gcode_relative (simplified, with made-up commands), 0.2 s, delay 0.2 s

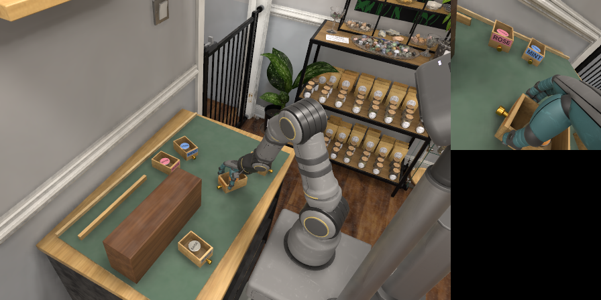R 407 -157 44, 14 21 -97, 83 -55 0, 53, tips 13 6 105, 18 71 105, 3 72 105. Base. Camera 98 594 939, 29 -68 -68, -89 -45 7

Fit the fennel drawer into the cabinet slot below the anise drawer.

G91 G1 X12.3 Y6.9 Z28.9 A-0.8 B0.4 C-2.7 S38.0
